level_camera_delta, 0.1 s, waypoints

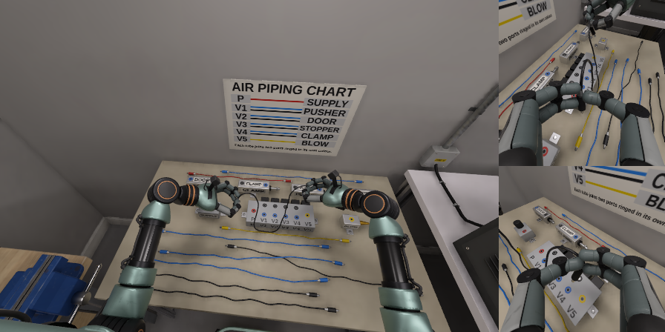R 193 595 428, -57 52 64, 75 1 66, 0, tips 0 -6 128, 12 4 129, -12 8 130. L -33 593 375, 82 52 23, 27 0 -96, 3, tips 0 9 129, 12 -10 130, -12 -11 130. Base. Camera 763, 0 75 66, 100 0 0

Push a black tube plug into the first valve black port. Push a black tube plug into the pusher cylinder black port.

R488513554518518511500t500514490i500489493m500486492 L547513532507491481497t500484489i500513492m500515492 B499500500
